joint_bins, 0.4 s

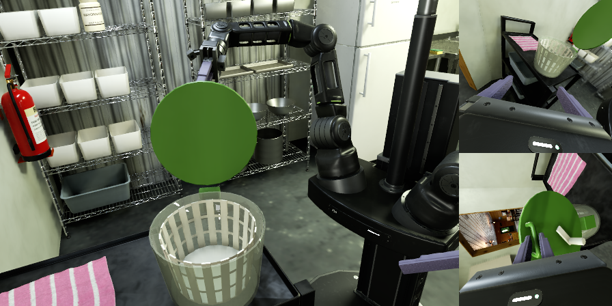R joints 0 -18 -22 96 38 67 7, 480 -320 458, 72 57 -40, -23 -34 -91, 20. L joints 96 15 68 105 33 65 77, 496 291 227, 44 -76 -48, -84 -54 9, 110. Torso joints 537. Camera 931 421 692, -52 -73 -45, -79 61 -7

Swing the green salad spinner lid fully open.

133 117 109 119 139 138 121 104 128 128 128 128 128 128 128 255 128
